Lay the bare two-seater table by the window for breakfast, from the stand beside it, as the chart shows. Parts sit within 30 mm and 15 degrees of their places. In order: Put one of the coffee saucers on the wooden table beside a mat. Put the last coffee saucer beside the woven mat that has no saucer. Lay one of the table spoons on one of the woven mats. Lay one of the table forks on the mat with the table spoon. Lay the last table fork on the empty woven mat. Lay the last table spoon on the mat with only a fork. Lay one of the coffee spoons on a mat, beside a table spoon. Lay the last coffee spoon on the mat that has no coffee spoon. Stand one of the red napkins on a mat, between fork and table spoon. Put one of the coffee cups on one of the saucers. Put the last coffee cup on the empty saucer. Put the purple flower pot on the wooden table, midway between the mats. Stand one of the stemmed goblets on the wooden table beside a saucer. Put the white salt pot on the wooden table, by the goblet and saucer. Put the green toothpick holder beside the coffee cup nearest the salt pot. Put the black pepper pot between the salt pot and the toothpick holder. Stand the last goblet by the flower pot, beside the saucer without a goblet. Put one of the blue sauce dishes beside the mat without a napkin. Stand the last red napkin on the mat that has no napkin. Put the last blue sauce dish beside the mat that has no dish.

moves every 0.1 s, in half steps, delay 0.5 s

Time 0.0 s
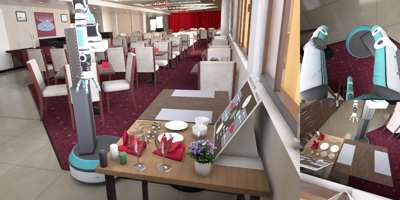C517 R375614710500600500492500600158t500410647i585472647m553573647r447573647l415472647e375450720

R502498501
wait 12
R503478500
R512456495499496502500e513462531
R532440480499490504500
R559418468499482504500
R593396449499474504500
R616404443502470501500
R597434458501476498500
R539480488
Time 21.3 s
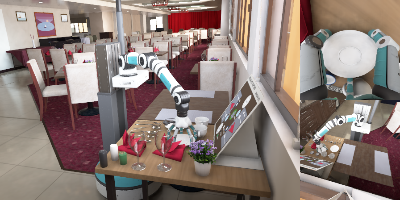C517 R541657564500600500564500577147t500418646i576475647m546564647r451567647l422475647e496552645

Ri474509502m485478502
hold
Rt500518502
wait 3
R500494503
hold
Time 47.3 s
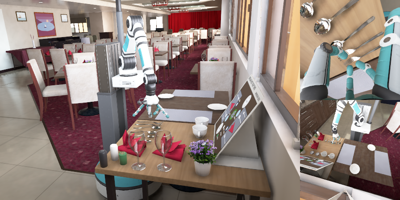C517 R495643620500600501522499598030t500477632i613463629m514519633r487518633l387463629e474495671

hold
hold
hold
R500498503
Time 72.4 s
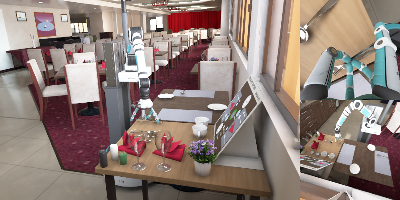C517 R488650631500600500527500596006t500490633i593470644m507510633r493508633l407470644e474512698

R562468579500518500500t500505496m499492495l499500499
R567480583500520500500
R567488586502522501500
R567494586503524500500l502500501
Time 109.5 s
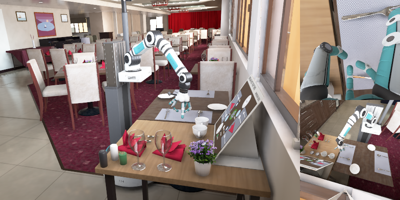C517 R546646649487599507593509537031t500477632i613463629m514519632r486519633l387464629e505518707

R437494479499464494500
R437494479499464494500
R436496481498464493500
R437496482498464493500
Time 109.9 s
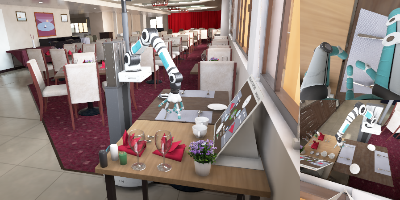C517 R534646645492599506582503558031t500477632i613463629m514519632r486519633l387464629e499515706

R436494481497462495500
R436496481495462496500
R433494481495466496500
R431494480497470497500
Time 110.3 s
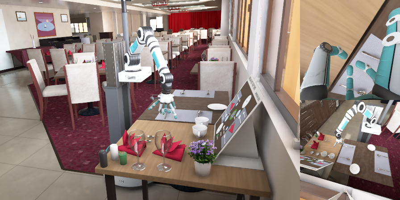C517 R520645640495600505562499578031t500477632i613463629m514519632r486519633l387464629e491512704

R438494481498478499500
R450496485498490499500
R472496493
R490498500
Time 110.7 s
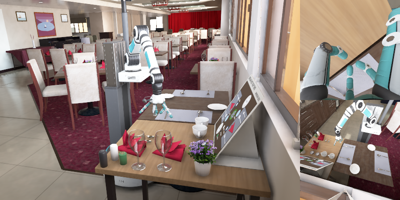C517 R505645635499600501535499594031t500477632i613463629m514519632r486519633l387464629e481509702

R499498502
hold
B500499500
B501492500
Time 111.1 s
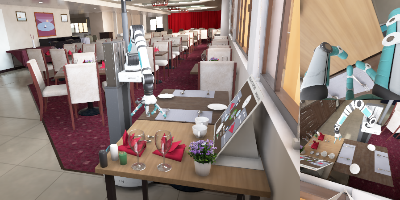C517 R493644632501600500522500597031t500477632i613463629m514519632r486519633l387464629e476509701

B503479500
B506465500
B508453500
B509445500
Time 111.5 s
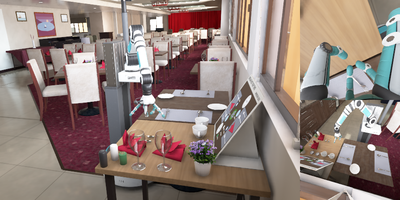C517 R492644631500600500523500597031t500477632i613463629m514519632r486519633l387464629e476509701

B510442501
R499498502500498500500 B509444501
B508450500
B507459500
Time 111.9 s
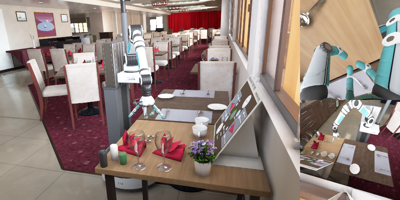C517 R491644621500600500523500597031t500477632i613463629m514519632r486519633l387464629e475509693

B505472500
B502487500
hold
hold
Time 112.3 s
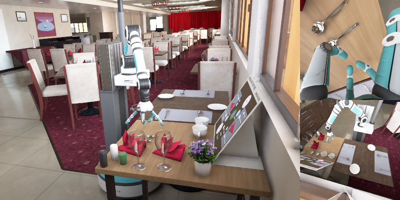C517 R488644595500600500522500598031t500477632i613463629m514519632r486519633l387464629e472509668

hold
hold
hold
hold
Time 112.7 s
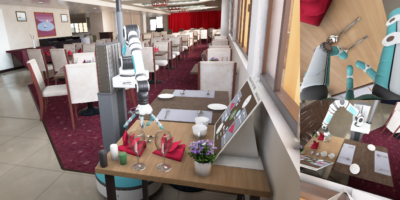C517 R487644585500600500522500598031t500477632i613463629m514519632r486519633l387464629e471508656

hold
R499518502
R497542500500502500500
R497556497500504500500
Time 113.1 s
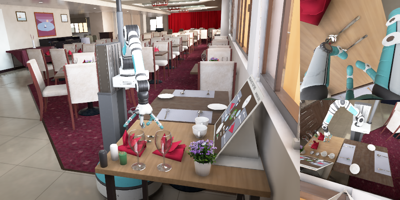C517 R487644586500600500522500598031t500477632i613463629m514519632r486519633l387464629e471509655

R497556500
R499548502
R500534503
R500516503
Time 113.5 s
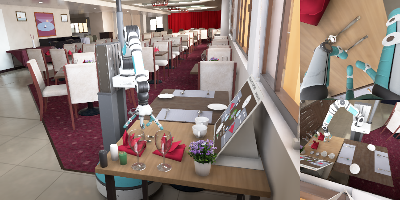C517 R487649586500600500522500598031t500477632i613463629m514519632r486519633l387464629e471511653

hold
hold
hold
hold
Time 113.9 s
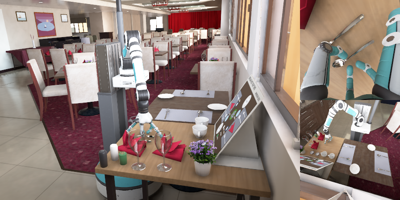C517 R487659585500600500523500597031t500477632i613463629m514519632r486519633l387464629e472518649

Rt500503500m498498500r502497500
Rt500505500m497496500r503496500
Rr503496500
Rt500504500m497496500r503496500
Rt500504500m497496500r503496500
Rt500504500m497496500r503496500
Rt500504501m497496500r503496500
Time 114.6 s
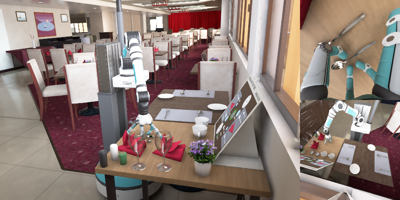C517 R487660585500600500523500597030t500477632i613463629m514519632r486518633l387464629e472518649

Rt500504501m497496500r503496500
Rt500505500m497496500r503496500
Rt500505500m497496500r504496500
Rt500505500m497496500r504495500
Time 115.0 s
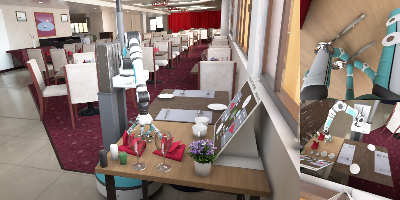C517 R487660585500600500523500597017t500484632i613463629m510513633r490513633l387464629e472518649

Rt500505500m496495500r505495501
Rt500501499i499500501m498498498r502498498
Rt500503496i496501504m497497495r503497495l503501503
Rt500504495i494502505r503497494l505502504
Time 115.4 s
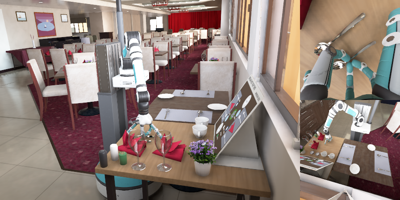C517 R487660585500600500523500597006t500489633i613463629m507509633r493508633l387464629e472518649

Ri494502505l506502505
Rt500504497i494502505r503497497l506502505
R499488502i494502505l506502504
R499472502i494502505l506502504
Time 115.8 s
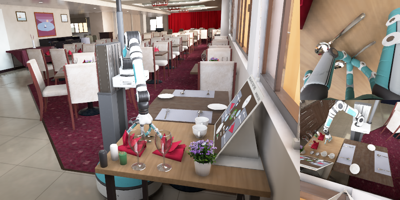C517 R487660585500600500523500597003t500491634i613463629m507508635r494507635l387464629e472518649

R499456502i494502504l506502504
R500450503r503497497
R499460502i497501502l504501503
R499480502i496501502l504501503
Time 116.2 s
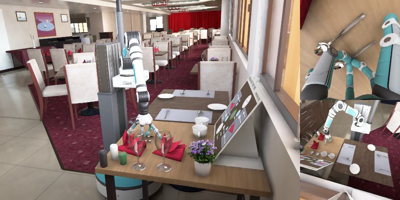C517 R487660585500600500523500597003t500491633i606465635m507508634r494507633l394466635e472518649

Ri496502502l504501503
Ri497501502l505501503
Ri497501501l504501502
hold
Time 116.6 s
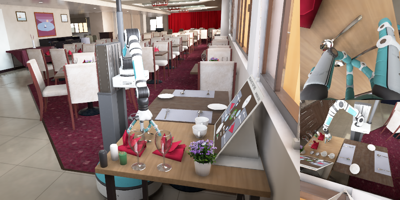C517 R487651585500600500523500597003t500492632i599468640m507508633r494507633l400468639e471512653

hold
R516498515
R535498533500502500500
R556496551499504502500
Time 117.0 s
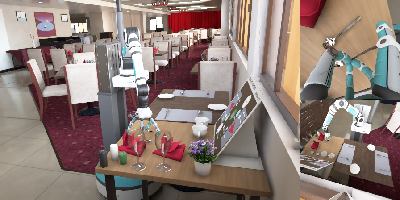C517 R487650585500600500523500597003t500492632i595469642m507508633r494507633l404469642e471512653

R569496564500508500500
R576498575500512500500
R575498579501514498500
R574496584501516498500
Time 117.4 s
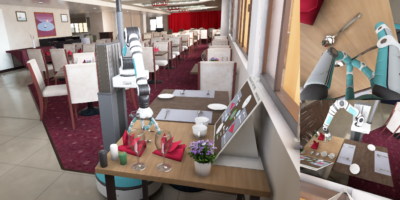C517 R489650587500600500524500597003t500492632i593470643m507508633r494507633l407470643e472512653

R573496585501518498500
R571498587501520498500
R567498588503520500500
R563496590503520500500t500502499r504496496
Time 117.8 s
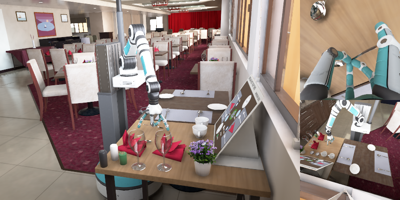C517 R506650604500600500532500595003t500492632i593470643m507508633r494507633l407470643e482506661

R563496590501520498500
R559498592501518498500
R558498594503518500500r503497497
R555496597503520500500
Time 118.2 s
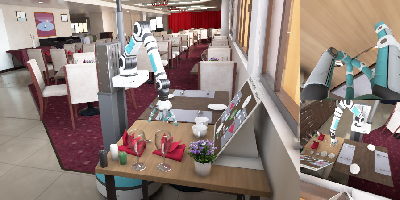C517 R522650622500600501545499589003t500492632i593470643m507508633r494507633l407470643e490503670

R552498597502520501500
R550498597502518501500
R548498599503518500500
R546498599503520500500
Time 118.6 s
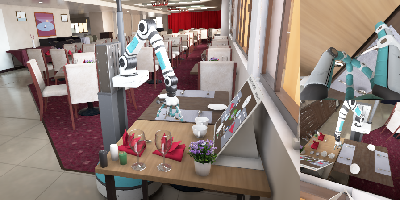C517 R534650640500600501556499583003t500492632i593470643m507508633r494507633l407470643e496500677

R544496601503520500500
R540496603502518501500
R537498603502518501500
R535498603502520501500
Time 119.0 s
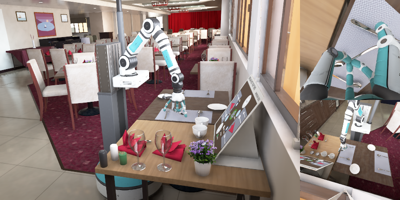C517 R547649664499600502569499572003t500492632i593470643m507508633r494507633l407470643e505498690

R533498605503520500500
R529498606503518500500
R526498607502518501500
R525498606502520501500
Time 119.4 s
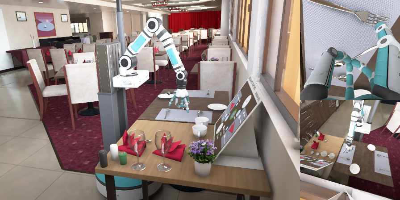C517 R556649686498600502579500562003t500492632i593470643m507508633r494507633l407470643e510498702

R522498606502520501500
R519498606502520501500
R518496608502520501500
R514496609502518501500
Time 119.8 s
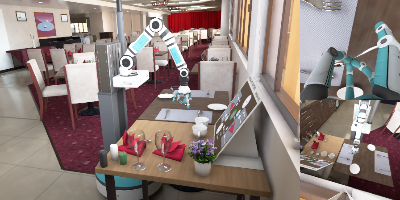C517 R563649706498600503586500551003t500492632i593470643m507508633r494507633l407470643e513498711

R510498608502518501500
R508498607502520501500
R507496609502520501500
R501496609499518502500
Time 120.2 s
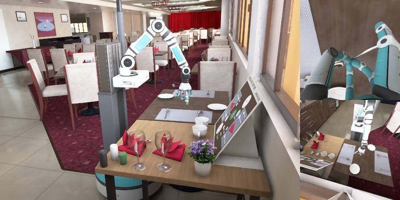C517 R568649733497600503593502536003t500492632i593470643m507508633r494507633l407470643e516500727

R498498610499518502500
R497498608500520503500
R494498609502520501500
R490498608500518500500
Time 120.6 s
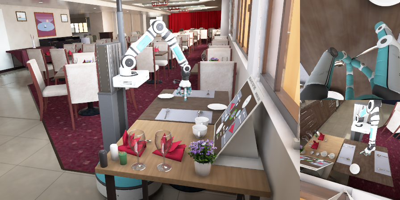C517 R570649757496600503598503521003t500492632i593470643m507508633r494507633l407470643e516503739

R487498608499518502500
R484500608500520503500
R481502609502518501500
R478504606500516500500
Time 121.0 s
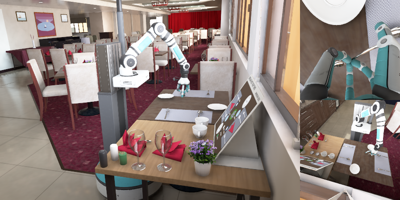C517 R570649781495600503600505507003t500492632i593470643m507508633r494507633l407470643e515506752

R476506605499514502500
R474510598500510500500
R476516586
R478522565500502500500
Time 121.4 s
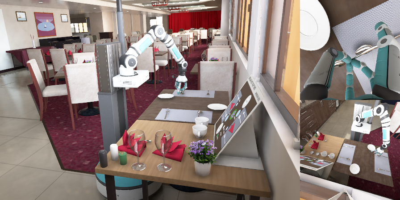C517 R567649805494600502600506493003t500492632i593470643m507508633r494507633l407470643e514512764

R485530544
R492532522
R498528506
R498514499
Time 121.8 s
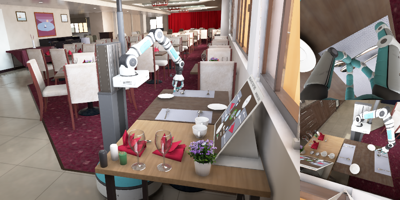C517 R562652827494600502599506485003t500492632i593470643m507508633r494507633l407470643e511520775

hold
R497500497
hold
Rm497497497r502498498
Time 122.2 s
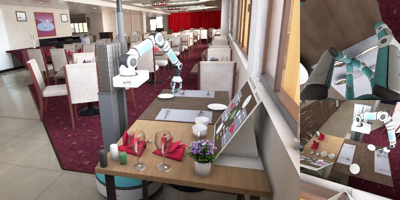C517 R560658833493600501599507484003t500492632i593470643m507508633r494507633l407470643e511525779

Rt500501500m499499499r501499500
Rt500499500m501500500r500501500
Rm501501500
Rt500498500r499501500
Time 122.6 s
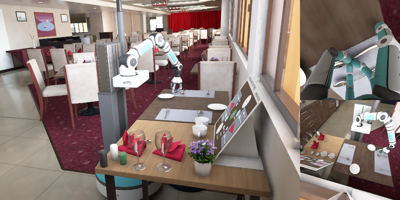C517 R560659833494600501599507485003t500492632i593470643m507508634r494507632l407470643e512527779

Rt500498500m500501499r499501500
Rt500496500m501503499r498503500
Rt500493500i507498496m503505499r496506500l493498496
Rt500491500i511497494m504507499r495508500l487496492
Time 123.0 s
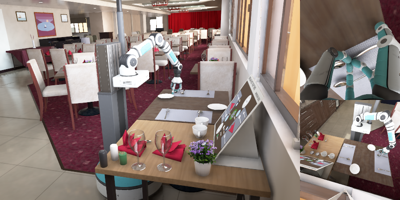C517 R560659833493600501599507485004t500491632i593470643m508509634r494507633l407470643e512527779

Ri511496493l485495490
Ri510497493m502503500l488496491
Ri510497492l492498494
Rl495499496
